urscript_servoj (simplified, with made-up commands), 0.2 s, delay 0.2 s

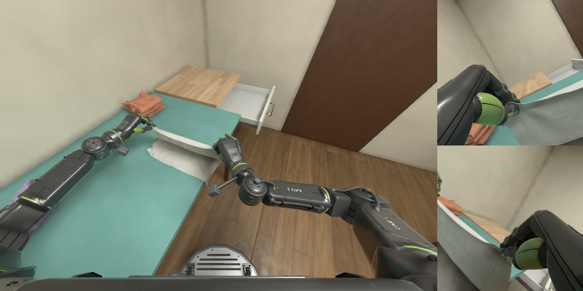R joints 45 34 -79 126 -31 -65 86, 468 8 939, 67 34 -66, 65 16 74, 0, tips 16 43 124, 23 52 126, 3 49 126, -12 47 122, -28 90 109. L joints 26 56 -30 89 128 -14 -62, 606 302 934, 62 -41 -66, -63 23 -74, 0, tips 14 -40 125, 22 -49 125, 4 -48 126, -12 -47 122, -28 -49 110. Torso joints 395. Base. Head 0 48. Camera 101 2 1362, 67 0 -74, 0 -100 0
right: servoj([0.7854, 0.5940, -1.3864, 2.2000, -0.5349, -1.1340, 1.5018])
right: rq_move(255)
right: set_thumb([0.016, 0.043, 0.124])
right: set_index([0.023, 0.052, 0.126])
right: set_middle([0.003, 0.049, 0.126])
right: set_ring([-0.012, 0.047, 0.122])
right: set_little([-0.028, 0.090, 0.109])
left: servoj([0.4583, 0.9849, -0.5240, 1.5557, 2.2380, -0.2357, -1.0805])
left: rq_move(255)
left: set_thumb([0.014, -0.040, 0.125])
left: set_index([0.022, -0.049, 0.125])
left: set_middle([0.004, -0.048, 0.126])
left: set_ring([-0.012, -0.047, 0.122])
left: set_little([-0.028, -0.049, 0.110])
set_torso([0.395])
set_base([0.000, 0.000, 0.0000])
set_head([0.0012, 0.8366])

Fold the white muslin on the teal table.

right: servoj([0.6895, 0.5558, -1.4478, 2.1836, -0.6820, -1.1649, 1.5343])
right: rq_move(254)
right: set_thumb([0.017, 0.060, 0.117])
right: set_index([0.020, 0.040, 0.121])
right: set_middle([0.005, 0.043, 0.123])
left: servoj([0.2505, 0.9299, -0.3210, 1.5645, 2.2902, -0.3242, -1.2364])
left: rq_move(253)
left: set_thumb([0.016, -0.060, 0.117])
left: set_index([0.020, -0.037, 0.121])
left: set_middle([0.005, -0.042, 0.123])
left: set_little([-0.028, -0.050, 0.110])
set_torso([0.394])
